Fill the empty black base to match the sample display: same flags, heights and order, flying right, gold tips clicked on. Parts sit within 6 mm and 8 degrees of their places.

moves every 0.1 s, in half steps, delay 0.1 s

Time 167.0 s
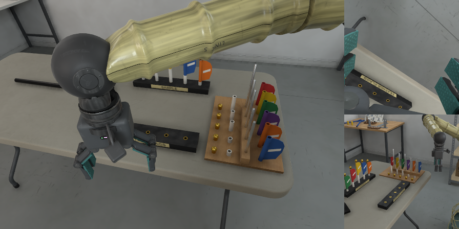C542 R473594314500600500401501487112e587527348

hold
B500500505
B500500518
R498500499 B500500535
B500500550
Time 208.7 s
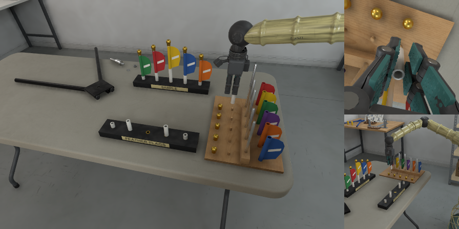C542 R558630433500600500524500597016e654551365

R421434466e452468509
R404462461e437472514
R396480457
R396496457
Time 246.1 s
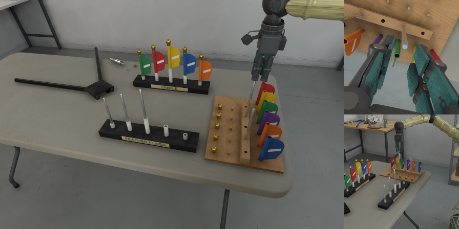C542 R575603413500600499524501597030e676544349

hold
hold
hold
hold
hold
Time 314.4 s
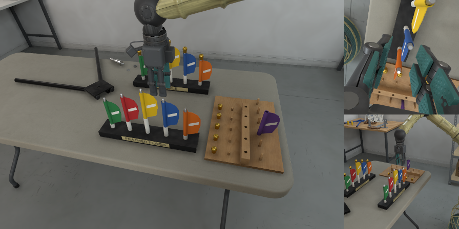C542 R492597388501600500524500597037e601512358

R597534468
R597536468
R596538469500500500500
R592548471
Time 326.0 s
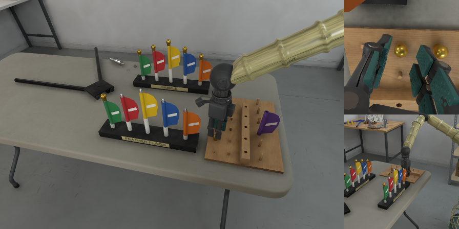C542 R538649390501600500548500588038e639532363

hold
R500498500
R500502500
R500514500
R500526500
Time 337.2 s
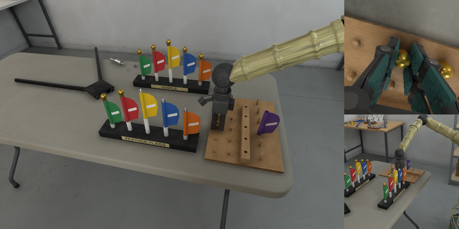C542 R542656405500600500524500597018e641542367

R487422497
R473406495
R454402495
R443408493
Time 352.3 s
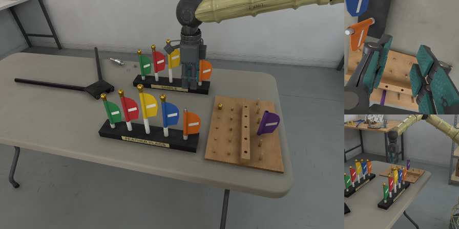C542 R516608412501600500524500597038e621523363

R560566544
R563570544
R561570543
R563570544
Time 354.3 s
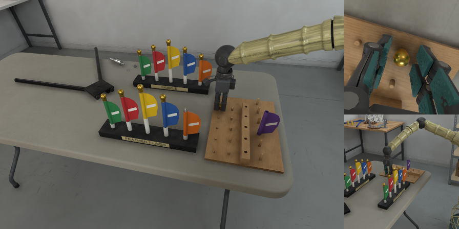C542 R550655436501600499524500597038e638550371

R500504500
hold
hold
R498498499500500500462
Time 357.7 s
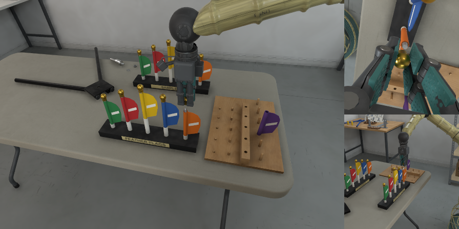C542 R509608387501600500524500597017e622518360

R493532508
R496534502e488504505
R498526499
R498516499
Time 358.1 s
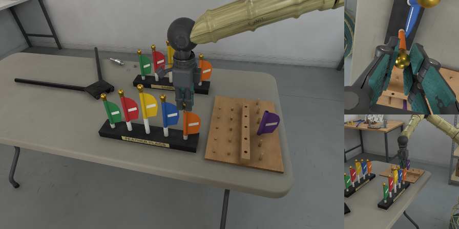C542 R508615388502600500524500597017e619520362

R500508500
R500506500
hold
hold
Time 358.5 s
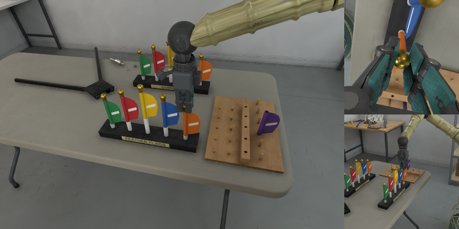C542 R508616388501600500524499597017e618520362

hold
R501514498
R501522498
R501524498
R502522501
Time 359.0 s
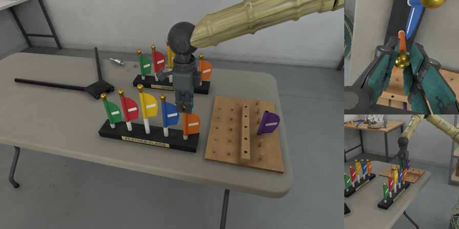C542 R508616388501600501524499597017e618520362

R502522501
hold
R502520501
R502510501
R503502500500500500520
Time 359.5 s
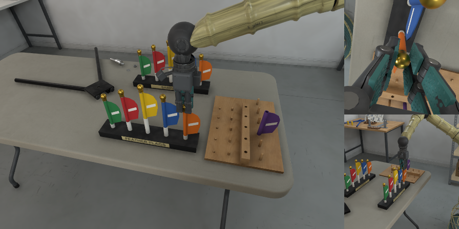C542 R508616388501600501524499597017e618521362

R501500498
hold
hold
R500494500
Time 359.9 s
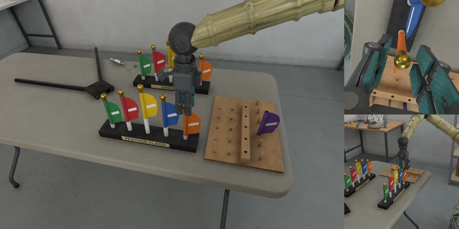C542 R509616388501600501524499597038e619521362

R500476500
R504454495
R523436480
R544428464500500500540
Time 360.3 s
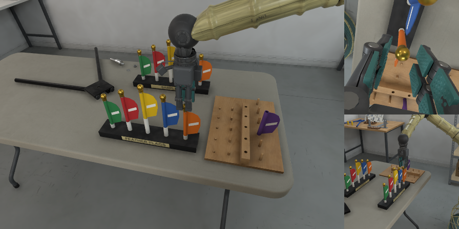C542 R509610388501600501524499597038e620519361

R561430452500500500540
R567436447500500500540
R567442447498500499540
R564446447498500499533
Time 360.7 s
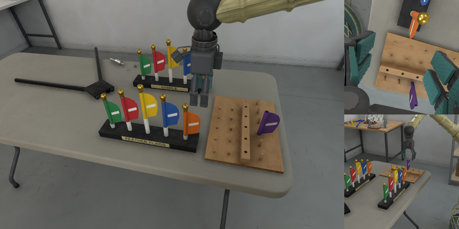C542 R522595377500600502524498597085e635513353

R551462457
R535482472
R516496488
hold
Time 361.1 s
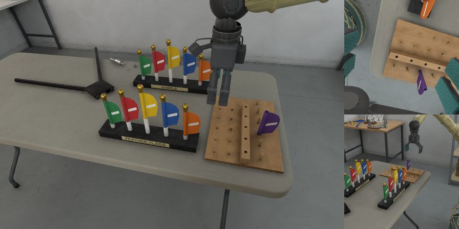C542 R532589370500600501524499597112e647512347

hold
hold
hold
hold
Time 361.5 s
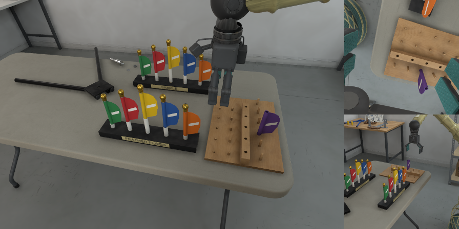C542 R532589370501600501524499597112e648512347

hold
hold
hold
hold
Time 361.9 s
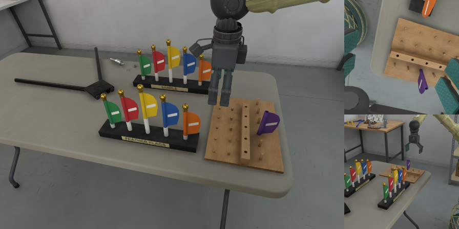C542 R532589370501600501524499597112e648512347

done
